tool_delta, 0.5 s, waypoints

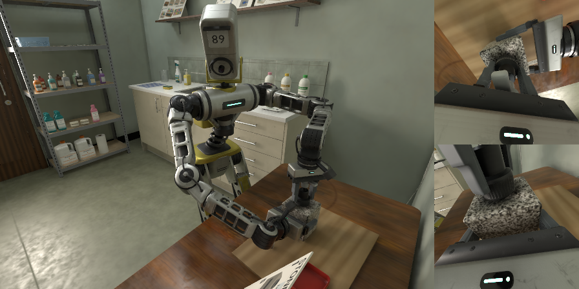R 273 554 621, 72 24 65, 67 0 -74, 95. L 277 478 624, 0 100 0, -99 0 -15, 48. Base. Camera 626, -1 41 91, 100 2 0

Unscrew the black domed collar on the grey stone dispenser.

R500501500500500500490 L499500501501500372490 B500500500
